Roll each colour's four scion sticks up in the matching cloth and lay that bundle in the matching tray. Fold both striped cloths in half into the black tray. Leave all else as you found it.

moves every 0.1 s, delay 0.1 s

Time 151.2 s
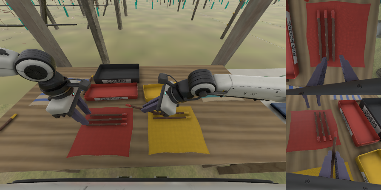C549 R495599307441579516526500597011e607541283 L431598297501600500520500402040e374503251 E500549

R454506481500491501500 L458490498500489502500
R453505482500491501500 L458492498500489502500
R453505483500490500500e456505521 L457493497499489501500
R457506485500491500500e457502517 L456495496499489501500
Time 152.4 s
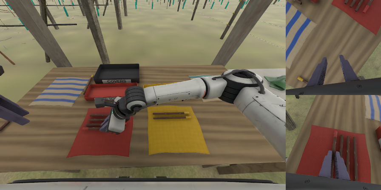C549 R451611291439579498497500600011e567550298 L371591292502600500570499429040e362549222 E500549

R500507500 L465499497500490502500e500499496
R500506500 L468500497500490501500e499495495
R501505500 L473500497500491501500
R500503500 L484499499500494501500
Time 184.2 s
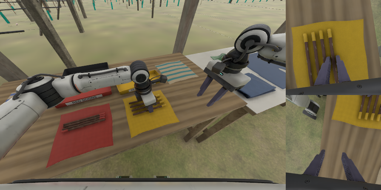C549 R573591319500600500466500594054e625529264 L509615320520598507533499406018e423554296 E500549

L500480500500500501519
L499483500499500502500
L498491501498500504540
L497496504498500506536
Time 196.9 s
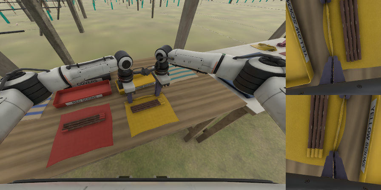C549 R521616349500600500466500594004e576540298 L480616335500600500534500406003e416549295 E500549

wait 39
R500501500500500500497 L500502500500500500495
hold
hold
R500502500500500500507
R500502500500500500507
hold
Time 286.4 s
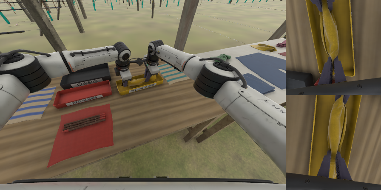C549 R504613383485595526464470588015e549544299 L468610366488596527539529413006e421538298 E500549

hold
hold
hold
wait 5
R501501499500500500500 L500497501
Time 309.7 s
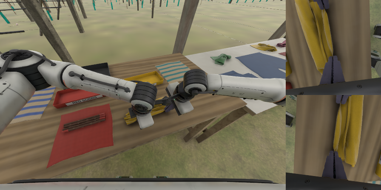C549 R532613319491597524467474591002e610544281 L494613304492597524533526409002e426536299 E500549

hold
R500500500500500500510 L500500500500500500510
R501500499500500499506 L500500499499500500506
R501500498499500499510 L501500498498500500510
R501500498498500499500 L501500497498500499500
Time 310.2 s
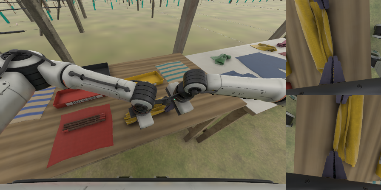C549 R532613318492597524467475591006e610544281 L494613304492597523533525409012e426536299 E500549

R501500498498500499505 L501500497498500499510
R500500498498500500500 L501500498498500499500
R500500499497500500500 L501499499498500499500
R501497499496500498500 L500496499497500499500
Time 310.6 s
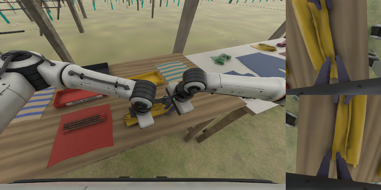C549 R532613317492598520467478592017e609544282 L495613303493598520533521408017e425537299 E500549

R501492499495500498503 L500492499495500499500
R500487499495500498500 L500487500495500498500
R500485499495500498500 L500485500495500498505
R499487501495499498500 L500487500495499498500
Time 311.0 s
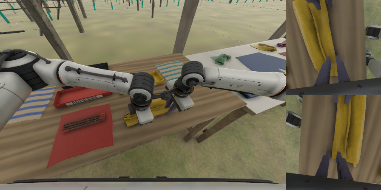C549 R533609317495599513466486593020e606541284 L495609303495599514534514407017e423535298 E500549

R499491503495498498505 L499491501495498498507
R497493507496497499500 L497493505496497499500
R493493512497496499500 L496494508496497499503
R491494517497496498500 L495495512497496499500
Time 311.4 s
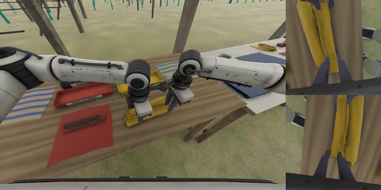C549 R531605319497600506463493593025e602539287 L494605304497600506537507407027e420535297 E500549

R489496521497497498505 L493496514497496499503
R488498525497497499500 L492497516497497498500
R488498525497496499500 L492498516497497498500e493499498
R492499516 L495499511498498499500e495497498
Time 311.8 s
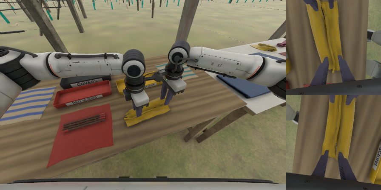C549 R526604329499600501458499591030e591538293 L491603311500600501542501409030e417535296 E500549

hold
R501500500
hold
R500501501 L500501501
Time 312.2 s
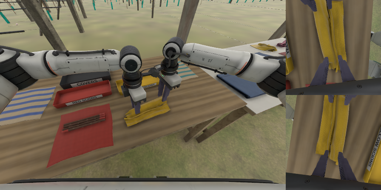C549 R525603332500600500456500590030e590538294 L490603312500600500543500410030e416534296 E500549

R499507503500499500500 L499507504500499500500
R499512505 L498512506500498500500
R500513505500498500500 L498514506500498500500
R500512504500498500500 L498512505500498500500
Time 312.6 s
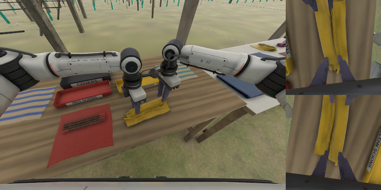C549 R525607333500600500455500589030e589540294 L490606314500600500545500411030e416536296 E500549

R499510502500499500500 L499510503
R500508501500499500500 L499508501500499500500
R500507500 L500507500
R500506500 L500506500
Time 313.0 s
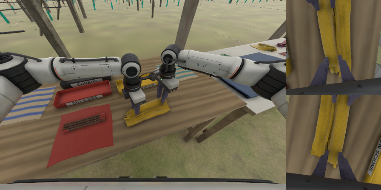C549 R525611334500600500453500588030e589542294 L489611315500600500546500411030e416539296 E500549

R500505500 L500505500
R500504500 L500504500
hold
hold
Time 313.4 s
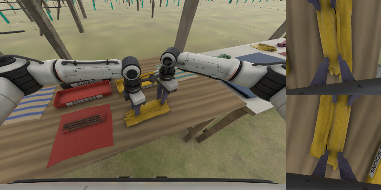C549 R525613334500600500453500588030e589543294 L489613315500600500547500411030e416539296 E500549

hold
hold
R501500500500500500495 L500500499500500500495
hold
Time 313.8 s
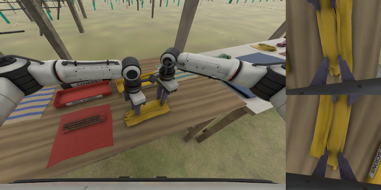C549 R525613334500600500453500588030e589543294 L489613315500600500546500411030e416539296 E500549

R500501500 L500500500
hold
hold
R500500500500500500494 L500500500500500500494
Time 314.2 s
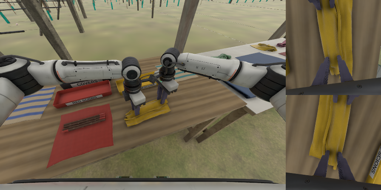C549 R525613334500600500453500588025e589543294 L489613315500600500547500411025e416539296 E500549

hold
hold
hold
R500500500500500500495 L500500500500500500495
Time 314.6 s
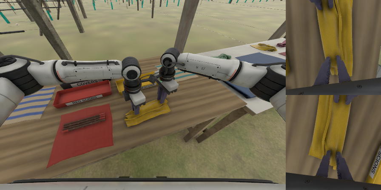C549 R525613334500600500453500588019e589543294 L489613315500600500547500411019e416539296 E500549

hold
hold
hold
R500500500500500500496 L500501500500500500495
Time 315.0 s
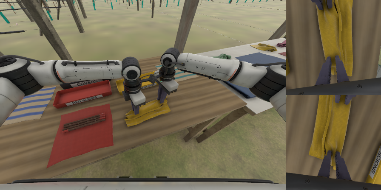C549 R525613334500600500453500588014e589543294 L489613315500600500547500411014e416539296 E500549

hold
hold
hold
R500500500500500500497 L500500500500500500497
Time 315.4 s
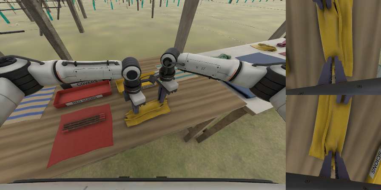C549 R525613334500600500453500588006e589543294 L489613315500600500547500411001e416540296 E500549

R500500500500500500497
L500500500500500500507
hold
hold
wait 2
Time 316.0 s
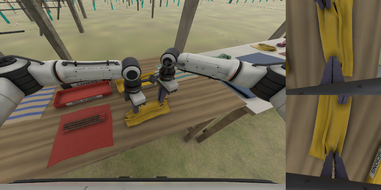C549 R525613334500600500453500588006e589543294 L489613315500600500547500411005e416540296 E500549

L500500500500500500497
hold
hold
L500500500500500500507
hold
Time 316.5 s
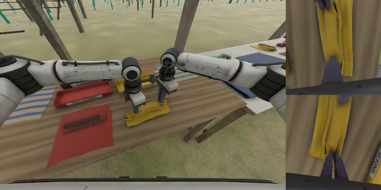C549 R525613334500600500453500588006e589543294 L489613315500600500547500411000e416540296 E500549

hold
hold
L500500500500500500495
hold
hold
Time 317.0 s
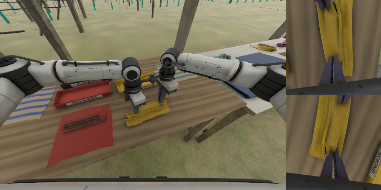C549 R525613334500600500453500588006e589543294 L489613315500600500547500411004e416540296 E500549

hold
hold
hold
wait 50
R500496501 L500494500500500500512
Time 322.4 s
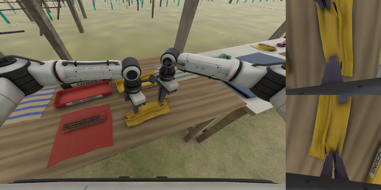C549 R525613334500600500453500588006e589543294 L489613315500600500547500411000e416540296 E500549

R499492502 L500489500500500500523
R498490503 L500487500
R498491504 L500487500500500500531
R498492506 L500488501
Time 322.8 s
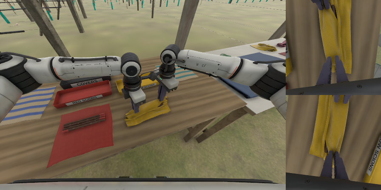C549 R524609335500600500453500588006e588541295 L489608315500600500546500411031e416537296 E500549

R497493507 L500489502500500500509
R497494508 L501490502
R497495508 L501492502
R496498508 L500494502
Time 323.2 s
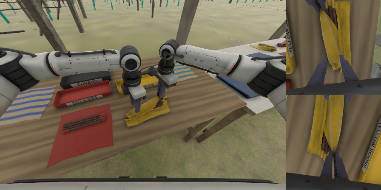C549 R523606339500600500453500588006e585540296 L489603316500600500547500411040e416535296 E500549

R495500509 L500496501
R496500509 L500497501
R496500508
R497500505
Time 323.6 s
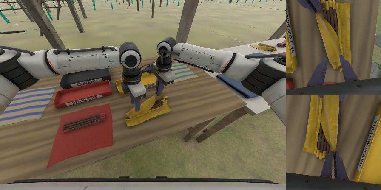C549 R521606342500600500453500588006e581539297 L489602316500600500546500411040e417534296 E500549

R499500502
hold
hold
L494507496500500500495
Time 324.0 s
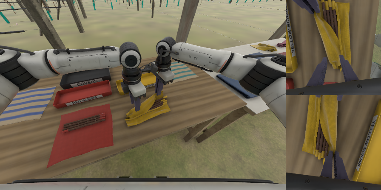C549 R521607343500600500453500588006e581539297 L489602316500600500546500411040e417534296 E500549

L488515491500500500492
L489516491e488504496
L494514495
L497513498
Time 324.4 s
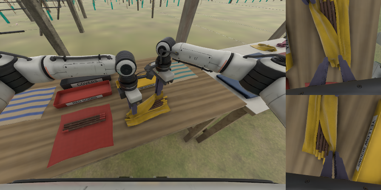C549 R521607343500600500453500588006e581540297 L485609313500600500546500411032e412537295 E500549

L499512499
L500510499
L500510499
L500508499
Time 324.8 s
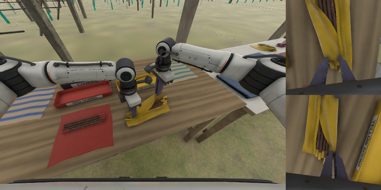C549 R521607343500600500453500588006e581540297 L485614313500600500546500411032e412540295 E500549

L500506500
L500504500
hold
hold
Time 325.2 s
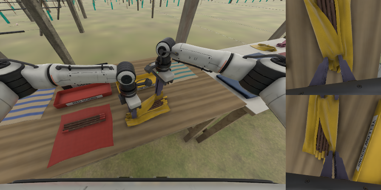C549 R521607343500600500453500588006e581540297 L485616313500600500546500411032e412541295 E500549

L500499500500500500497
L500500501
hold
hold
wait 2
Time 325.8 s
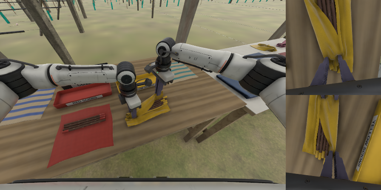C549 R521607343500600500453500588006e581540297 L485616313500600500546500411029e412541295 E500549

L500500499500500500494
hold
L500500500
hold
L500500500500500500495
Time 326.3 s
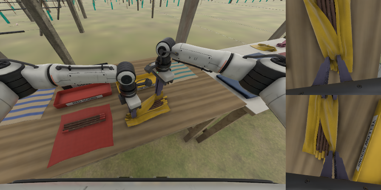C549 R521607343500600500453500588006e581540297 L485616313500600500547500411023e412541295 E500549

hold
hold
hold
L500500500500500500495
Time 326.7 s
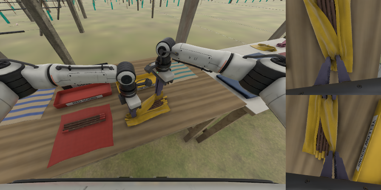C549 R521607343500600500453500588006e581540297 L485616313500600500546500411013e412541295 E500549

hold
hold
hold
L500500500500500500496
hold
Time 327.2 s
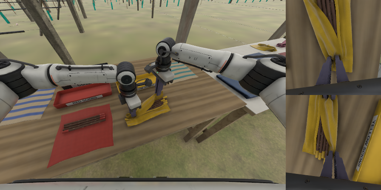C549 R521607343500600500453500588006e581540297 L485616313500600500546500411008e412541295 E500549

L500500500500500500497
hold
hold
hold
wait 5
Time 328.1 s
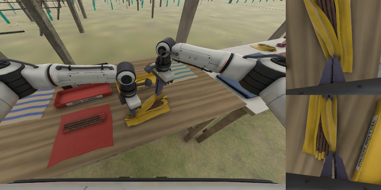C549 R521607343500600500453500588006e581540297 L485616313500600500546500411003e412541295 E500549

hold
hold
hold
hold
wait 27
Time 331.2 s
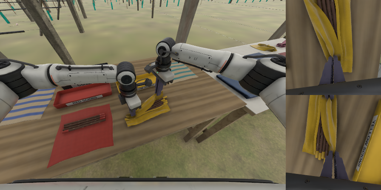C549 R521607343500600500453500588006e581540297 L485616313500600500546500411003e412541295 E500549

hold
hold
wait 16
R500500501 L500495502
L499490503
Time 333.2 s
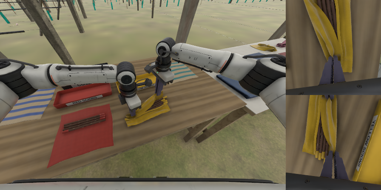C549 R521607343500600500453500588006e581540297 L485615313500600500546500411003e412541295 E500549

L498489504
R499500501 L498491505
R499501502 L497492507499500500500
R499501502499500499500 L497494508
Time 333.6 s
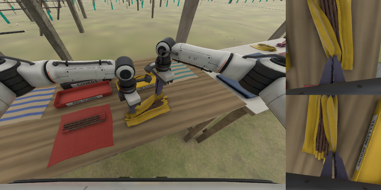C549 R521607343500600500453500588006e580540297 L484610315500600499546499411003e412539295 E500549

R499502504498500499500 L496495510498500499500
R498502505497500499500 L495496511497500499500
R497503506497500498500 L494498512498500499500
R497504507498500498500 L494500512498500499500
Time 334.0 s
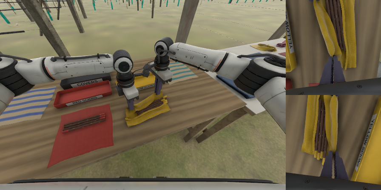C549 R520608345502600496453505588006e575540298 L482609320502600496546496411003e411538295 E500549

R497505507498500499500 L494502511497500498500
R497506507498500499500 L495504510497500498500
R497506507498500498500 L496506510498500499500
R497506506498500498500 L496507509498500499500
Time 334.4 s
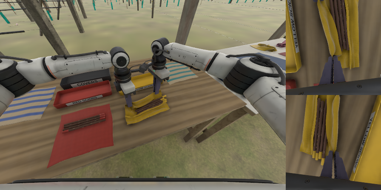C549 R518611349504600492454509588006e567541299 L480610325504600492546491412003e411540294 E500549

R498507505498500499500 L496507509498500499500
R498507505498500499500 L496507508498500499500
R497507506498500499500 L496507507
R497506505 L496507506499500499500
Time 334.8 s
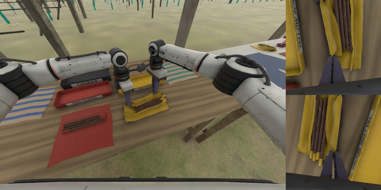C549 R517614351506599488454513588006e560542300 L478613328506599489546487412003e411542294 E500549

R499504502 L498505503
R500502501500500500500
hold
hold
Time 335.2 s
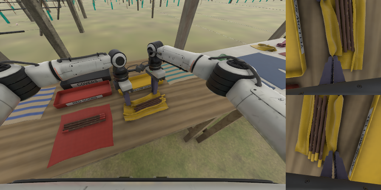C549 R517615352506599488454514588006e558543300 L477615329506599488546486412003e411543294 E500549

hold
R500500501501501500505 L500500501500500500505
R499500502501501500506 L500500502501501501509
R499500502502501501500 L499500503502502501500
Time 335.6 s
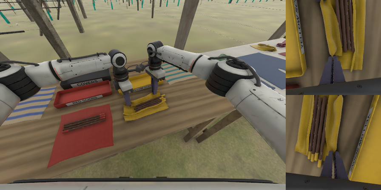C549 R517615352506599489455513588006e558543300 L477615329506599488546487412003e412543295 E500549

R499500502502502501513 L499500503502502501516
R500501503502502501500 L499501503502501501500
R499501503502501501500 L499502503502501501500
R499502503503502502500 L498502504503502501500
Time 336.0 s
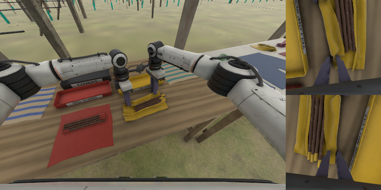C549 R517615353504600491456510589019e560543300 L477615331504600491544490411019e412543295 E500549

R499503503504502502500 L498502505504503502500e501495501
R498503504504502502500 L497503506504502502500
R498502505504502502500 L496503507504502502500
R498501505503502501500 L495502508503502501500
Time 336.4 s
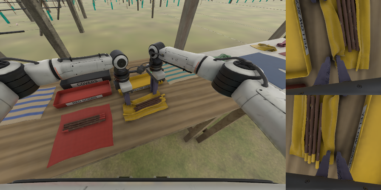C549 R516616355501600497459503591019e564543300 L476616333501600497541497409019e412541295 E500549

R498501505 L496500508
R498501506500501500500 L495500509500501500500
R497500506500501501500 L494500510
R498500506501501501500 L495500509501501501500
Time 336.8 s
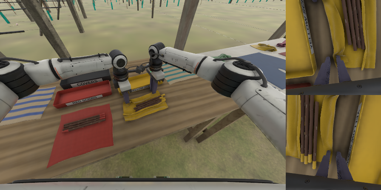C549 R515616357501600499461502592019e562543300 L473616337501600499539498408019e412541295 E500549

R498500506501501500500 L496500508
R498500505501501500500 L496500507501501500500
R498499503501501500500 L497500506
R499496501 L499497503
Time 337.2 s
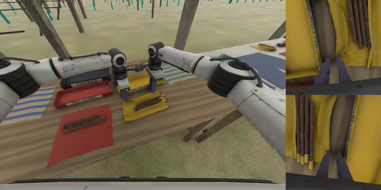C549 R514616359500600500462500593019e560543300 L471616341500600500538500407019e412541295 E500549

R500491500500501500500 L500492500500501500500
R501485499 L500485499
R501481499 L501480499
R501481499 L501481498
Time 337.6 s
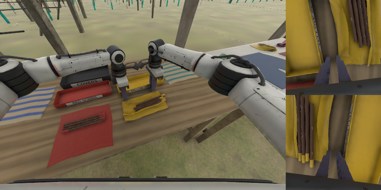C549 R514610359500600500463500593019e561540300 L472610341500600500537500407019e412538295 E500549

R501484497 L501484497
R501490495 L501489495
R503494492500501500500 L503494493500501500500
R505496488 L505496489e498495500
